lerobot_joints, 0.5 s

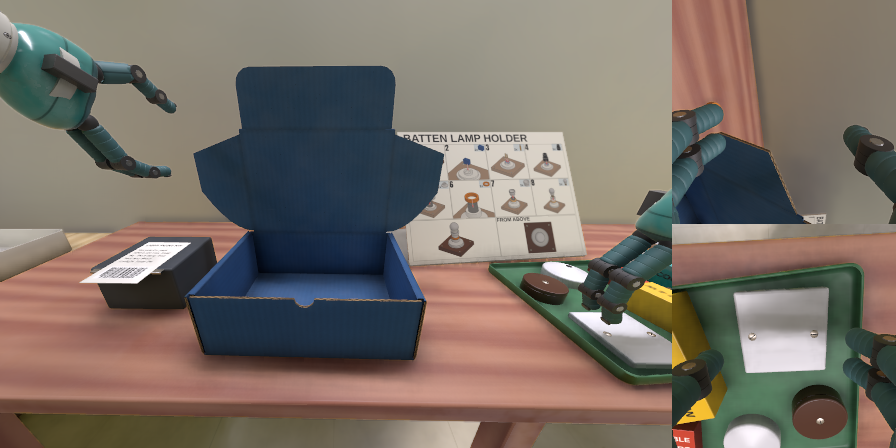R joints 71 82 -74 104 90 -73 -53, 430 -366 60, 0 0 -100, -2 100 0, 85, tips 0 -52 145, 12 50 147, -12 50 147. L joints 35 66 -14 126 -141 65 44, 547 278 250, 87 -15 -48, 47 -8 88, 84, tips 0 51 146, 12 -50 147, -12 -50 147. Torso joints 482. Base. Head 2 22. Camera 201 3 254, 93 3 -38, 4 -100 0
{"right_j1.pos": 70.6, "right_j2.pos": 81.8, "right_j3.pos": -74.4, "right_j4.pos": 104.1, "right_j5.pos": 89.8, "right_j6.pos": -72.9, "right_j7.pos": -52.9, "right_grip.pos": 67, "right_thumb_x.pos": 0.0, "right_thumb_y.pos": -51.6, "right_thumb_z.pos": 145.2, "right_index_x.pos": 11.5, "right_index_y.pos": 50.2, "right_index_z.pos": 146.7, "right_middle_x.pos": -11.5, "right_middle_y.pos": 50.2, "right_middle_z.pos": 146.7, "left_j1.pos": 35.2, "left_j2.pos": 66.0, "left_j3.pos": -13.9, "left_j4.pos": 126.3, "left_j5.pos": -140.7, "left_j6.pos": 65.5, "left_j7.pos": 44.5, "left_grip.pos": 67, "left_thumb_x.pos": 0.0, "left_thumb_y.pos": 51.2, "left_thumb_z.pos": 145.7, "left_index_x.pos": 11.5, "left_index_y.pos": -49.8, "left_index_z.pos": 147.1, "left_middle_x.pos": -11.5, "left_middle_y.pos": -49.8, "left_middle_z.pos": 147.1, "t1.pos": 481.8, "forward.pos": 0.0, "left.pos": 0.0, "turn_left.pos": 0.0, "pan.pos": 2.1, "tilt.pos": 22.1}

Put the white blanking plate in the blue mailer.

{"right_j1.pos": 67.4, "right_j2.pos": 79.6, "right_j3.pos": -75.5, "right_j4.pos": 102.5, "right_j5.pos": 86.9, "right_j6.pos": -69.5, "right_j7.pos": -52.6, "right_grip.pos": 68, "right_thumb_x.pos": 0.0, "right_thumb_y.pos": -52.0, "right_thumb_z.pos": 145.2, "right_index_x.pos": 11.5, "right_index_y.pos": 50.0, "right_index_z.pos": 146.6, "right_middle_x.pos": -11.5, "right_middle_y.pos": 50.0, "right_middle_z.pos": 146.6, "left_j1.pos": 35.2, "left_j2.pos": 66.0, "left_j3.pos": -13.9, "left_j4.pos": 126.3, "left_j5.pos": -140.7, "left_j6.pos": 65.5, "left_j7.pos": 44.4, "left_grip.pos": 67, "left_thumb_x.pos": 0.0, "left_thumb_y.pos": 51.3, "left_thumb_z.pos": 145.6, "left_index_x.pos": 11.5, "left_index_y.pos": -50.2, "left_index_z.pos": 147.0, "left_middle_x.pos": -11.5, "left_middle_y.pos": -50.2, "left_middle_z.pos": 147.0, "t1.pos": 481.8, "forward.pos": -0.1, "left.pos": 0.0, "turn_left.pos": 0.0, "pan.pos": 2.1, "tilt.pos": 22.1}
